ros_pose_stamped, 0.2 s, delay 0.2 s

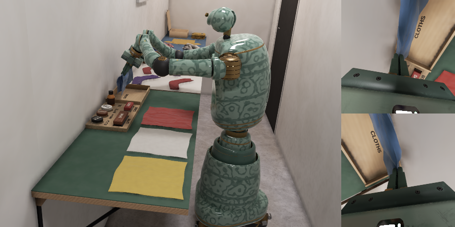R 659 -138 175, 49 1 -87, 87 1 49, 2. L 658 25 172, 48 0 -87, -87 1 -48, 2. Base. Camera 219 1847 674, 8 -93 -36, -99 -11 6
right_pose: {position: {x: 0.6588, y: -0.1377, z: 0.1755}, orientation: {x: 0.681, y: 0.686, z: 0.183, w: 0.179}}
right_gripper: {position: 0.0024}
left_pose: {position: {x: 0.6580, y: 0.0249, z: 0.1725}, orientation: {x: -0.681, y: 0.688, z: -0.175, w: 0.179}}
left_gripper: {position: 0.0021}
base: {forward: 0.0000, left: 0.0000, turn_left: 0.000}

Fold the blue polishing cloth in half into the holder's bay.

right_pose: {position: {x: 0.6967, y: -0.1376, z: 0.1629}, orientation: {x: 0.676, y: 0.682, z: 0.199, w: 0.194}}
right_gripper: {position: 0.0048}
left_pose: {position: {x: 0.6956, y: 0.0238, z: 0.1587}, orientation: {x: -0.678, y: 0.682, z: -0.191, w: 0.195}}
left_gripper: {position: 0.0009}
